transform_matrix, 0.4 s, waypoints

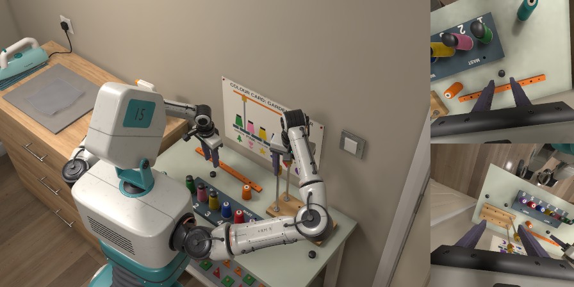R 442 -310 328, 8 1 -100, -14 99 0, 90. L 543 88 88, 8 -3 -100, 30 95 0, 44. Base. Camera -547 -761 1554, 57 43 -70, 56 -83 -6
right matrix: -0.987 -0.137 0.082 0.442 -0.136 0.991 0.014 -0.310 -0.083 0.002 -0.997 0.328; gripper: 0.090
left matrix: -0.950 0.303 0.080 0.543 0.302 0.953 -0.025 0.088 -0.084 0.000 -0.996 0.088; gripper: 0.044
base: 0.000 0.000 0.000

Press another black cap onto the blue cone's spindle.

right matrix: -0.987 -0.137 0.082 0.442 -0.136 0.991 0.013 -0.310 -0.083 0.002 -0.997 0.327
left matrix: -0.950 0.303 0.081 0.543 0.302 0.953 -0.026 0.088 -0.085 0.000 -0.996 0.059
